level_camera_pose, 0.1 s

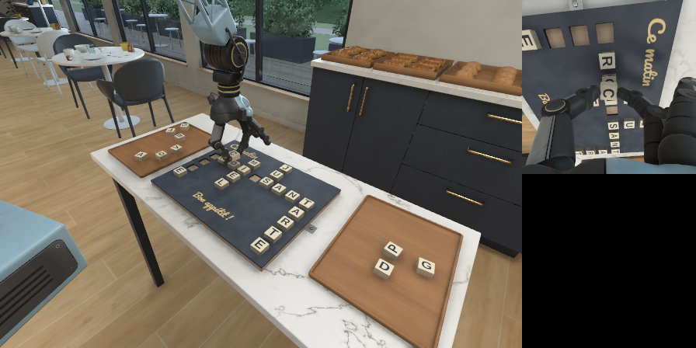R -80 408 689, 1 100 0, 76 -1 65, 27, tips 0 -27 176, 30 117 163, 0 23 178, -30 114 165. Camera 485, 1 58 81, 100 -1 0
R480602422501600500576499565027t500500500i500500500m500500500r500500500

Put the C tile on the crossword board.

R469604432501600500570499571012t500503499i500502499m500496499
